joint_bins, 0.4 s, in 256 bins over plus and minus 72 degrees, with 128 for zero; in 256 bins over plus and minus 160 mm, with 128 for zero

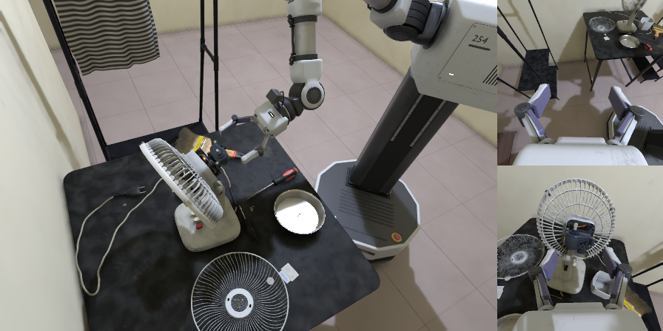R joints 138 49 115 12 64 129, 595 -580 1012, 74 -58 -33, -54 -81 22, 77. L joints 151 45 120 60 -23 40, 545 274 1061, 51 -69 -51, -81 -58 -2, 96. Torso joints 663. Camera 1068 -445 1533, -63 -12 -77, -30 95 10

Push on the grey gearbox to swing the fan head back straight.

130 130 128 131 126 65 205 128 128 128 128 128 128 255 128
